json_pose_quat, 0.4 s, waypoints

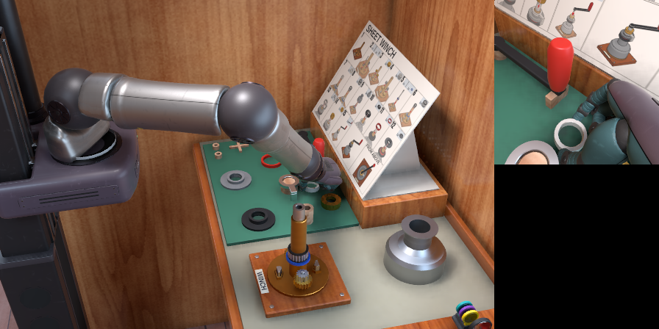R 576 144 25, -16 42 -89, 94 35 0, 24, tips 16 18 124, 15 71 125, 6 44 67, -10 41 60, -21 40 54. Base. Camera 206 -1041 954, 14 81 -57, 98 -19 -3
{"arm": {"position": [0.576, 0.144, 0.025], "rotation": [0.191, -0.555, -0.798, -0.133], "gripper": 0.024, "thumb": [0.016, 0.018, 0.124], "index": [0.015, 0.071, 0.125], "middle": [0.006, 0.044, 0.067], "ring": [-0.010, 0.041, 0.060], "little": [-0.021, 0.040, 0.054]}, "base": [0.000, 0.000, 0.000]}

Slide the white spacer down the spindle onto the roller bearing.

{"arm": {"position": [0.570, 0.129, 0.054], "gripper": 0.009, "thumb": [0.016, 0.025, 0.123], "index": [0.015, 0.065, 0.124]}}
